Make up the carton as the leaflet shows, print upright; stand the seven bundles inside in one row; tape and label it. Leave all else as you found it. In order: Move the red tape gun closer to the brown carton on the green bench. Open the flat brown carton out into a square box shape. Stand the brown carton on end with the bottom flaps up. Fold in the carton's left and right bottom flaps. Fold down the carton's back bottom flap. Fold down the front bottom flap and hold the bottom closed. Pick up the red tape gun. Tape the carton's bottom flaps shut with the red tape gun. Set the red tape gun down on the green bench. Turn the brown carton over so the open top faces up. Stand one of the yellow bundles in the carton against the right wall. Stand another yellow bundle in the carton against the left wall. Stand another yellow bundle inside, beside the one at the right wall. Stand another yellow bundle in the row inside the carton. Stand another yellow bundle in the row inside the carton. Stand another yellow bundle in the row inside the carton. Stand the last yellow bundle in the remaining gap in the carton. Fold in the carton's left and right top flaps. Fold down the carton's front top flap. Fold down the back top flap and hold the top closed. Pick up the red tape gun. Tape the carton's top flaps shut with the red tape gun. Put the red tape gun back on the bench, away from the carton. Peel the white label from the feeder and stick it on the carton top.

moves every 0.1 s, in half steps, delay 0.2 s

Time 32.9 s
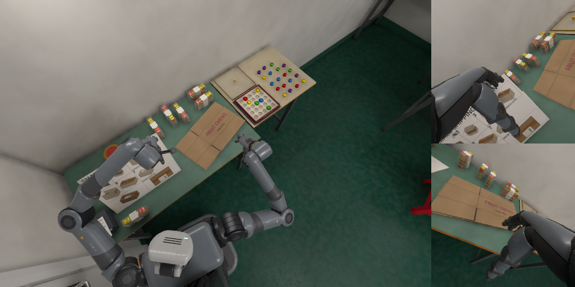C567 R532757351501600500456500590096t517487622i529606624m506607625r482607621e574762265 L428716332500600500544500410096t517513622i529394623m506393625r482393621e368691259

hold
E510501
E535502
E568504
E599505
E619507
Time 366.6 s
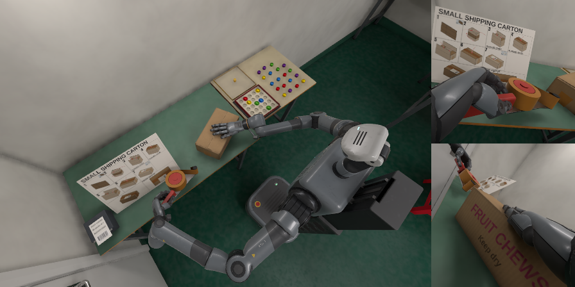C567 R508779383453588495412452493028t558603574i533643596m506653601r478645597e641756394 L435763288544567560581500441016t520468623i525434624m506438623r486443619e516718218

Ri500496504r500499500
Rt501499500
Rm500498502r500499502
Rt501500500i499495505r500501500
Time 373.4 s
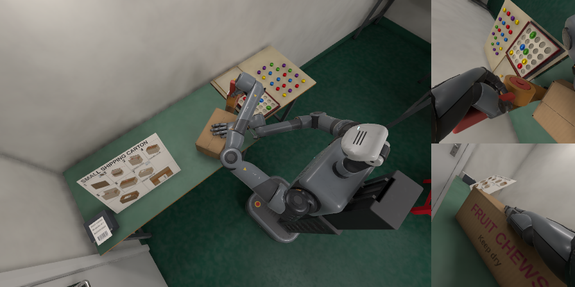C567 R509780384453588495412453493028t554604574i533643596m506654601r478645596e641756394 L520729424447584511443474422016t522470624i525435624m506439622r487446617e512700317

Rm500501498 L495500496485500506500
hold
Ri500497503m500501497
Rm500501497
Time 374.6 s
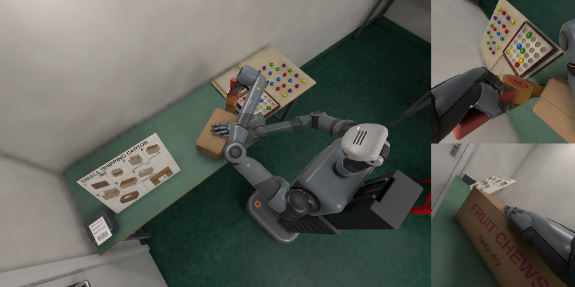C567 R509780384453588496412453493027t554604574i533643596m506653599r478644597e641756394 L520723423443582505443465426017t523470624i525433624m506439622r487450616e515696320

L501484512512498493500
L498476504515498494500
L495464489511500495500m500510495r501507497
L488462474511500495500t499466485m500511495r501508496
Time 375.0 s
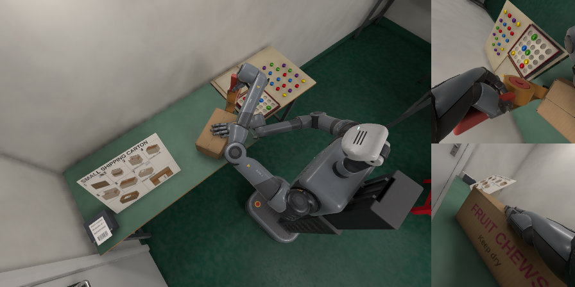C567 R509780384453588496412453493028t554604574i533643596m506654601r478645597e640756394 L521719424445583508443469424016t523469624i525434624m506439622r487449616e515695320

L481470464511500495500r501509495
L478476459512500493500
L478478459512500493500r501510494
L486488473509500496500
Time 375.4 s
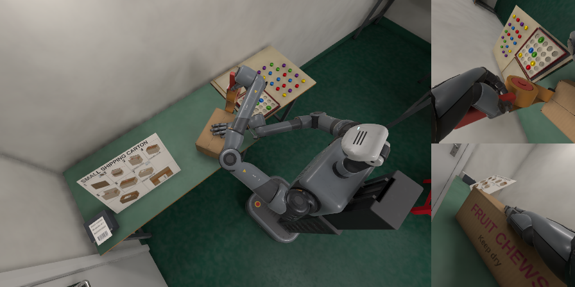C567 R508780383453588495412452493028t554604574i533643596m506654601r478644597e641756394 L519711420449584517442481421016t521469624i525435624m506440622r487446617e509696313

hold
hold
hold
Ri499496505r500498502 L491500481508500497500e483508470
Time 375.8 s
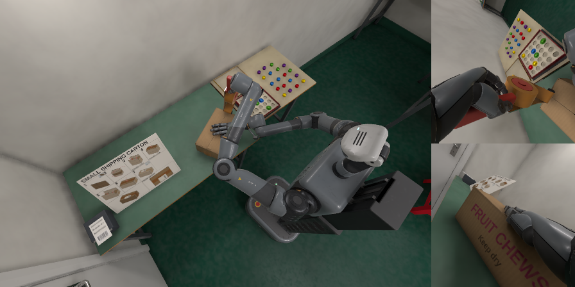C567 R508780383453588496412452493028t554604574i533643596m506654601r478644597e641756394 L516709414452585523441488420016t521470624i525435624m506440622r487447617e504698306

L483504463517500493500e470524442
L483508460518498494500e472530438
Ri499496504 L489514471514498495500
Rm500499500 L495518489508500497500
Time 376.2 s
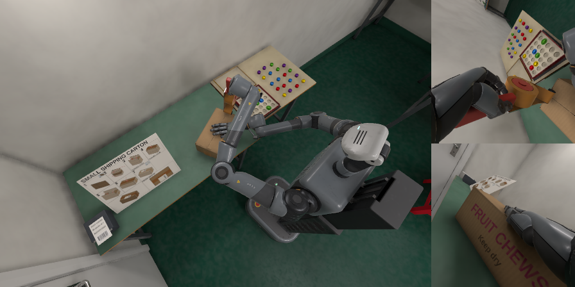C567 R509780384453588496412452493028t554604574i533643596m506654601r478644597e641756394 L515709411454584527441494419016t521470624i525435624m506440622r487447617e501700300

L496520498
hold
Rm500499502 L500506500
Rm500501500
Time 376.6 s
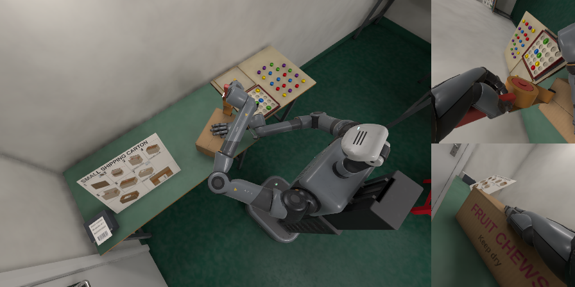C567 R508780383453588496412452493027t554604574i533642597m506653601r478644597e641756394 L513712408455583532442500419016t521470624i525435624m506440622r487446617e499705293

Rm500500501
Rm500499501 L498508501
Rm500499501 L494510495
Rm500500499 L491512487
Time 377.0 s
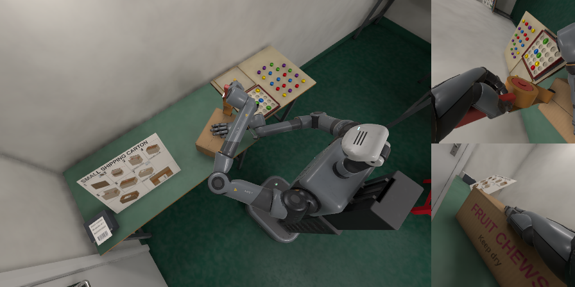C567 R509780383453588496412453493027t553604574i533642597m506654601r478644597e641756394 L513712407455583533442500419016t521470624i525435624m506440622r487447617e499705293

Rm500499501 L488514484
L488516484
hold
L494514499
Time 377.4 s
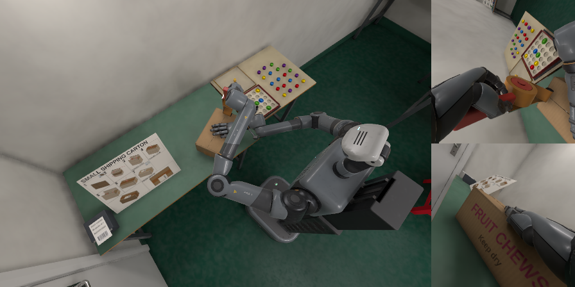C567 R509780383453588496412453493027t553604574i533642596m506653601r478644597e641756394 L512713405455583533442501419016t521470624i525435624m506440622r487447616e498706291

Rr500499503
hold
R501512504
R501496504
R505476504r500499502
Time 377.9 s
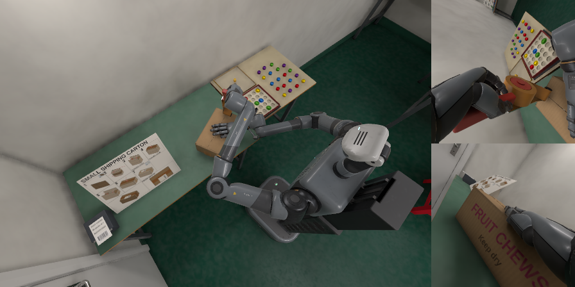C567 R509780383453588496412453493027t553604574i533643596m506653601r478645597e640756394 L512713404455583534442502419016t521470624i525435624m506440622r487448616e498706289

R528468502t502500500i500498503
R556472496t504499500i500501499r500501499 L495514496
R577486493t503500500i500503497r500501498 L487514479493500500500
R586492492t503499500 L479512461490500503500
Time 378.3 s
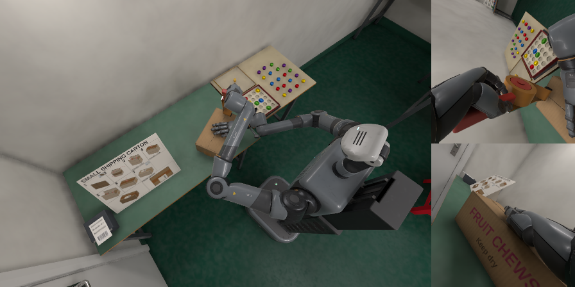C567 R511776383454589496411454493025t554604574i533640600m506653602r478643599e643755396 L511713404456583534442502419016t521470624i525435624m506440622r487448616e498706289

R587496491500498500500 L472512451490500503500
R582496490e584478500 L471514447490500503500
R550500493 L469514444
R516502498 L464514437
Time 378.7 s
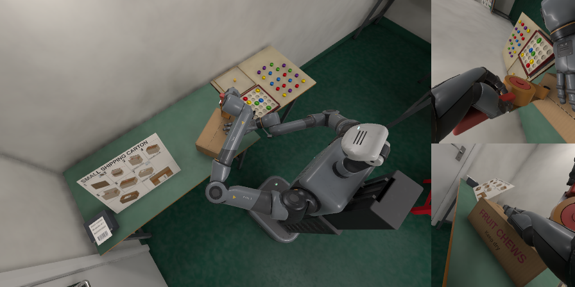C567 R529773382454589497412454492028t558603574i533642597m506653602r478644597e660754396 L508713397455583532441499419016t522470624i525435624m506440622r487449616e496706283

R498502501 L460514432
L458514429
L461514427
L463514428
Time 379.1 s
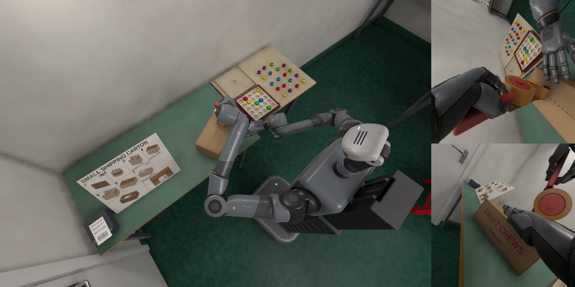C567 R536773380454589496412454492028t558603574i533642597m506652602r478644597e667752396 L501713384454583531441498419016t522470624i525435624m506440622r487449616e495706270

L461514429e511484427
R498502507499498498500 L462514431494500499500e516480424
R495504544501488494500 L461514429
R494504576502478493500 L463514433
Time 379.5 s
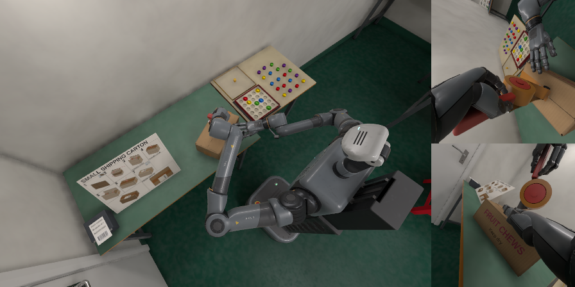C567 R536773380454589496411454492028t558603574i533642597m506652602r478644597e667751396 L494713369454583531441498419016t522470624i525435624m506440622r487449616e496704253

R494500564 L475514459496500501500
R498498528
hold
hold
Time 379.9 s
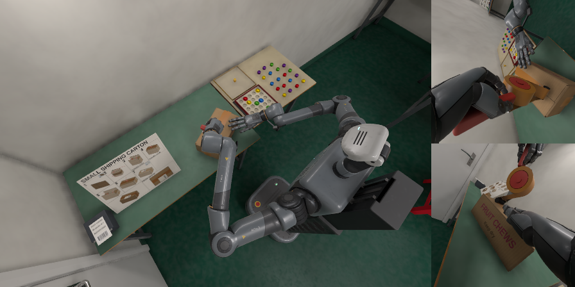C567 R535773390458590493411457482028t558603574i533642597m506652602r478644597e665736407 L487713356454583531441498419016t522470624i525435624m506440622r487449616e501700239

hold
hold
R497502500
R496502501
hold
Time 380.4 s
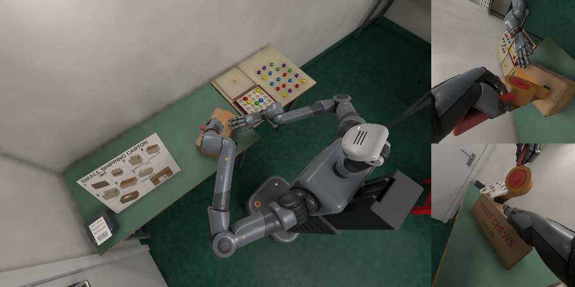C567 R535773392458590492411457482028t558603574i533642597m506652602r478644597e665736407 L487713356454583531441498419016t522470624i525435624m506440622r487449616e501700239

hold
hold
R497502527502490496500 L491514487493500500500
R495504558502482493500 L484514475491502501500
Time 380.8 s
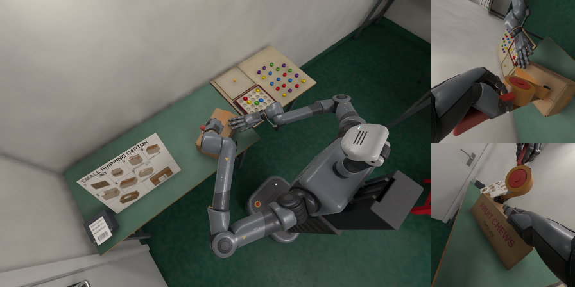C567 R535773392458590492411457482028t558603574i533642597m506652602r478644597e665736407 L487713356454583531441498419016t522470624i525435624m506440622r487449616e501700239

R492502580502482493500e470418537 L480514470
R491500586502482493500e469472515 L481512467493500500500
R491498586502478493500 L478512464493500500500
R490498589501474492500 L477510462499502498500
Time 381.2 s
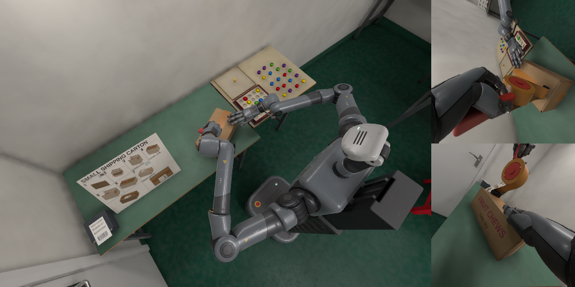C567 R534774404463592489413461471028t558603574i533642597m506652602r478644597e660722414 L485713351454584530441497420016t522471624i525435624m506440622r487449616e502698236

R489498597503472490500 L477506462505500494500
R489500597504470492500 L478492464512500493500e535464457
R492502595504472492500 L485484466515500494500e535470460
R495524571504478492500 L491494467517502493500e525504467
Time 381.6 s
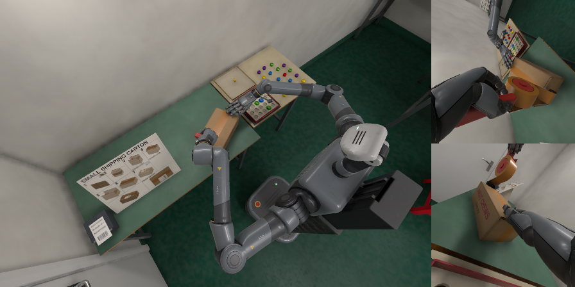C567 R532773424470594484418466453028t558603574i533643597m506652602r478644597e649725414 L480714343457584532440500420016t521470624i525436624m506441622r487447617e507694228

R492560536504486495500 L487508465522502489500r501510494e518558464
R494566512 L479516461527500486500
R497534502 L475518456528498484500t500465485
L479518454527498486500
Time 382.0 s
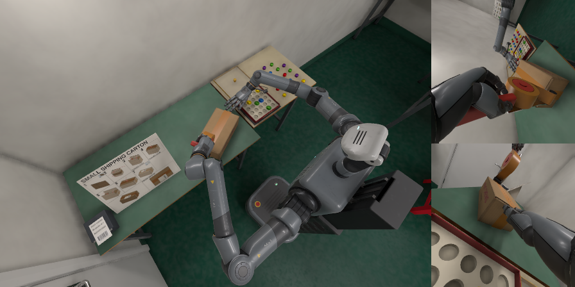C567 R531779435476595481425469441028t558603574i533643597m506652602r478644597e629726412 L478714337462582543440513421016t521470624i525436624m506441622r487447617e513696220

R504500502502500499500 L483518456527500486500
R504500502 L482520459527500486500
L481522460528500487500e532570494
L481522460528500487500
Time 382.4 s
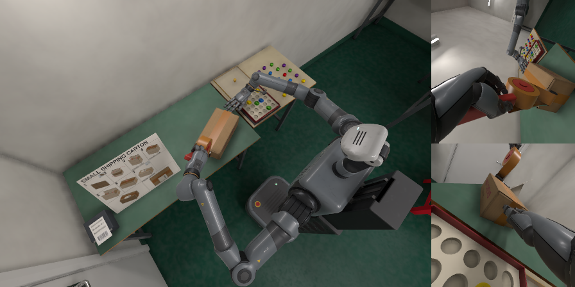C567 R531784436477596482425470441028t558603574i533643597m506652602r478644597e627727411 L472719327471574560444538426016t521470624i525436624m506441622r487447617e519718215

L481520460528500484500
L483524463528500484500
L485534469527500486500
L487540472525500487500
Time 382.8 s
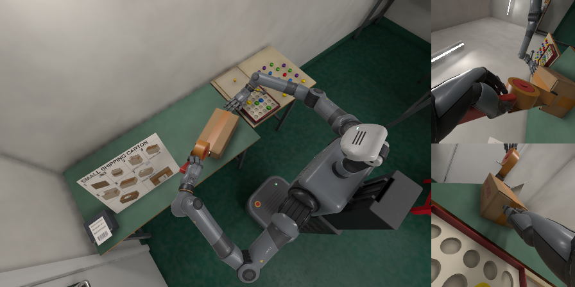C567 R530784436477596482425471441028t558603574i533643597m506652602r478644597e627727411 L468724319478563574450558436015t521470624i525436624m506441622r487447617e526733215

L488540474525500487500
L488538474527500486500e524544520
L488538474528500487500e521540522
L487538472526500488500
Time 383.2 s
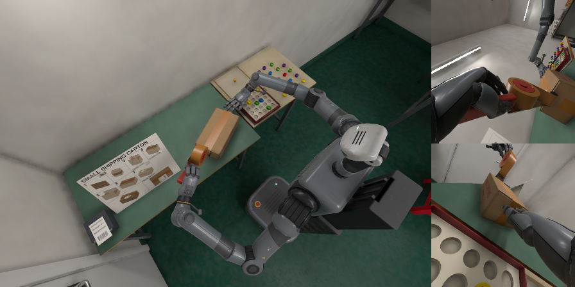C567 R530784436477596482425471441028t558603574i533643597m506652602r478644597e627727411 L465733313484550585456574448015t521470624i525436624m506441622r487447617e532746219

L487538472525500487500
L487540475527500486500
L490542475528500487500
L490542480526500488500
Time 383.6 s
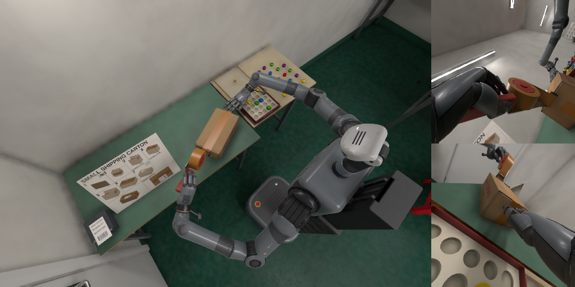C567 R530784436477596482425471441028t558603574i533643597m506652602r478644597e627727411 L462741307487535593464586463015t521470624i525436624m506441622r487447617e537754224

L494544485525500487500e511534549
L496548491527502486500e510534555
L497548492528500487500e507530554
L496548491526500488500e504526556
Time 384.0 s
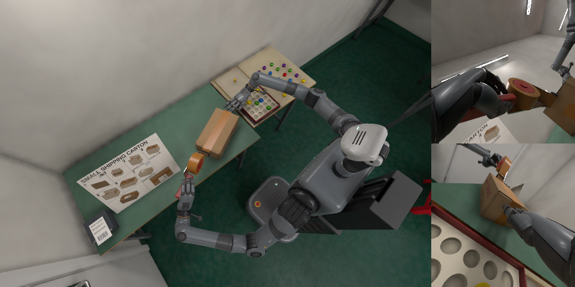C567 R530783436477596482425471441028t558603574i533643597m506652602r478644597e627727411 L460750303490518598473594480015t521470624i525436624m506441622r487447617e539762232

L497548492525500487500e500522554
L497548492525500487500
L497548492528500487500
L498536494522500489500
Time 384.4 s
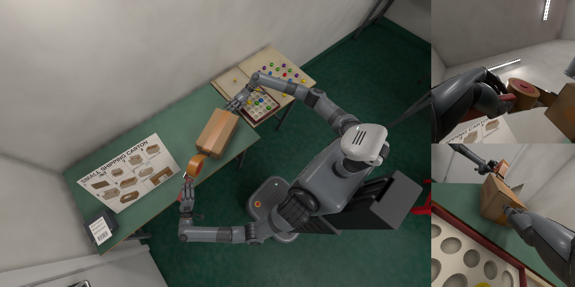C567 R530784436477596482425471441028t558603574i533643597m506652602r478644597e627727411 L459761302491500600482598498015t521470624i525436624m506441622r487447617e540767244

L499516498
hold
hold
hold
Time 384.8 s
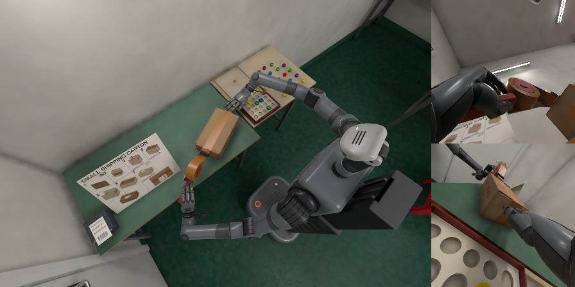C567 R530784436477596482425471441028t558603574i533643597m506652602r478644597e627727411 L459767301490489599487599510015t521470624i525436624m506441622r487447616e538768250

hold
hold
R502498499 L504496499504500499500
hold
R503498500
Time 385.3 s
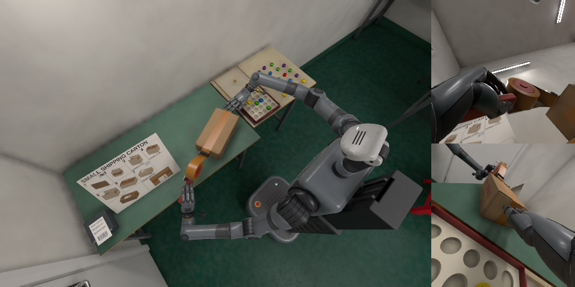C567 R530784436477596482425471441028t558603574i533643597m506652602r478644597e627727411 L459767301490489599487599509015t521470624i525436624m506441622r487447616e538768250

hold
hold
R502500496 L504496512499502506500
R502500493 L508496521497504510500
R501500494 L509498523499504508500
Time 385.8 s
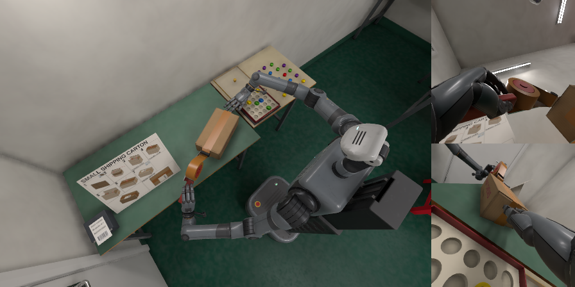C567 R531783436477596482425471441028t558603574i533643597m506652602r478644597e627727411 L459767301490489599487599510015t521470624i525436624m506441622r487447616e539768250

R498500494 L507498517
R497500492 L508498514
R499500491 L508500514
Ri500501498 L506500508
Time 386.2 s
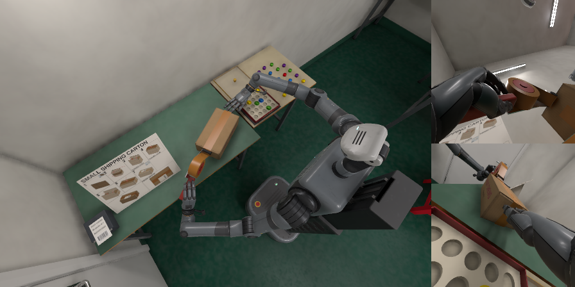C567 R531783435477596482425471441028t558603574i533643597m506652602r478644597e628727411 L461767305493490599482598508015t521470624i525436624m506441622r487447616e538768251

R498500494i500501498
R498500494
hold
hold
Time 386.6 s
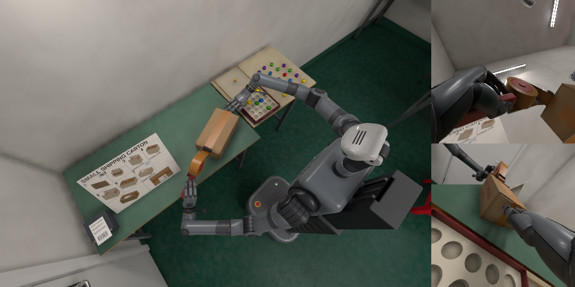C567 R531783434476595482424470442028t558603574i533642597m506652602r478644597e629727411 L462767307493490599482598509016t521471624i525436624m506441622r487448616e539769252

Ri500502498
R498500494 L501500502
L504500505
R497500492i500501499 L504500505
Ri500502498 L501500502
hold
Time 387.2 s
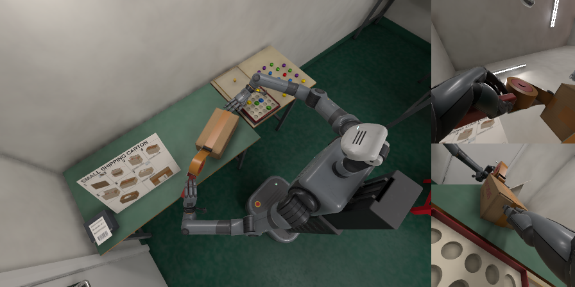C567 R531783434476595481424470442028t558603574i533642597m506652602r478644597e629727411 L462767308493489599482598509016t521471624i525436624m506441622r487448616e539769252

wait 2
Ri500503497
L499500498
L499500496
Ri501504495 L499500496
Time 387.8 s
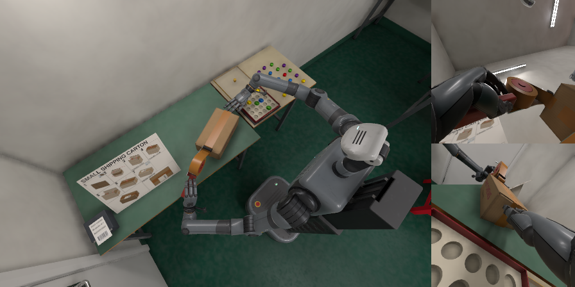C567 R531783434476595481424470442028t558603574i533642598m506652602r478644597e629728411 L462767308493489599483598509016t521471624i525436624m506441622r487448616e539769253

hold
hold
L496496491497502500500
L490494480493502500500
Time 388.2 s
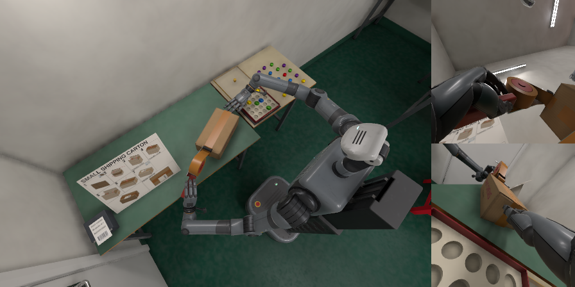C567 R531784434476595481424470442028t558603574i533642598m506652602r478644597e629728411 L462767308493489599482598509016t521471624i525436624m506441622r487448616e539769253

Ri501504494 L488496477491502501500
L489500478490502503500
L495506489489500505500
Ri500503495 L500510497489500505500
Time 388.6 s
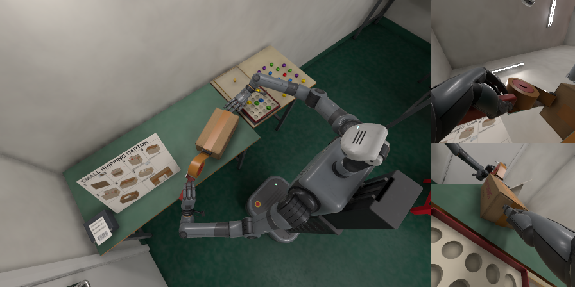C567 R531784434477595481424470442028t558603574i533642597m506652602r478644597e629728411 L460767304495495600482598504016t521471624i525437624m506441622r487447616e537768250

Ri501504494 L506508508494500505500
Ri501504493 L508502511
Ri501505493 L506500508e505502496
Ri501505492
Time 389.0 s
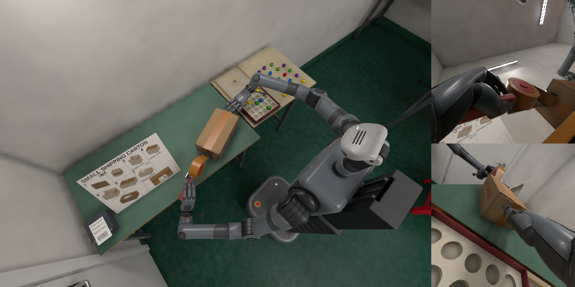C567 R530784434476595481424470442027t558603574i533641598m506652602r478644597e629728411 L460769304495502600478597497016t521471624i525437624m506441622r487447616e536767248

Ri501505492
Ri501505491
Ri501506490 L503496500
Ri501506489 L502490503
Ri501507488 L504482505
